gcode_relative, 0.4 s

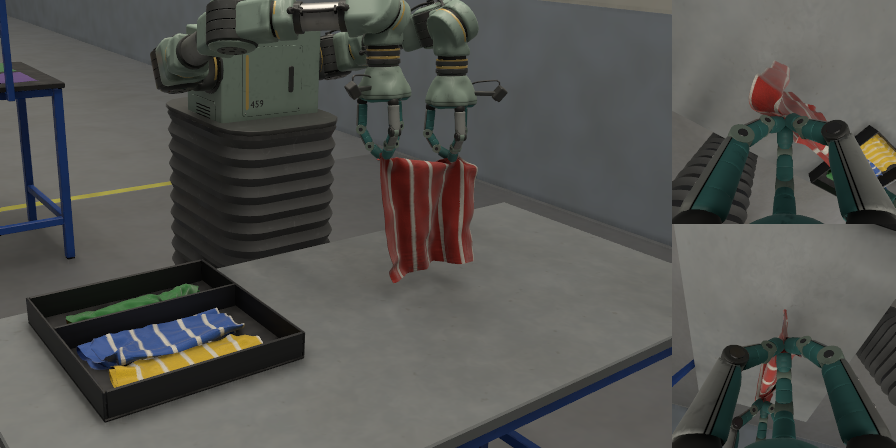R 634 -101 301, 11 0 -99, -96 26 -11, 3, tips 0 -9 146, 8 5 146, -9 5 146. L 635 64 274, 10 -1 -99, 93 -35 10, 0, tips 0 10 146, 3 -4 146, -6 -2 142. Base. Camera 1668 -1005 655, -74 58 -34, 60 80 4

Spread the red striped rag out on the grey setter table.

T1 G91 G1 X0.0 Y0.0 Z0.0 A0.0 B0.0 C0.0 S30.2
T2 G91 G1 X0.0 Y0.0 Z0.0 A0.0 B0.0 C0.0 S24.3
